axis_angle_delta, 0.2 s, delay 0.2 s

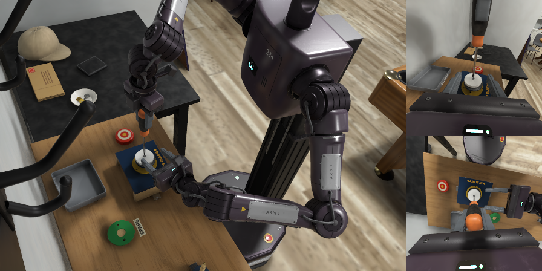R 504 33 278, 0 1 -100, -40 92 1, 29. L 487 84 160, 30 -91 -27, -95 -31 0, 60. Base. Camera 681 708 1047, -32 -57 -76, -93 36 12

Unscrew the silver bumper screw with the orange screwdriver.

right position: 0.1 0.0 -0.9; rotation: -0.01 0.00 -1.00 16.4; gripper: 0.0
left position: 0.0 0.0 0.0
base: 0.0 0.0 0.0
